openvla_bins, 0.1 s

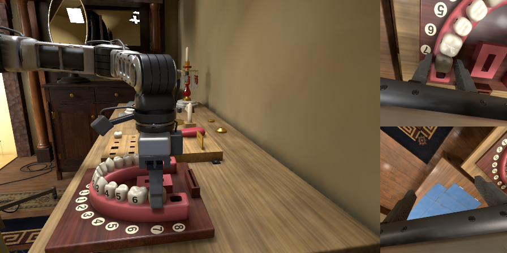R -327 -46 196, -1 97 26, 46 -23 86, 110. L -60 119 431, -1 96 27, -11 -27 96, 42. Base. Camera 298, 1 -97 -26

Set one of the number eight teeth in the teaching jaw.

128 128 128 128 128 128 255 126 117 130 128 133 130 97 128 128 128
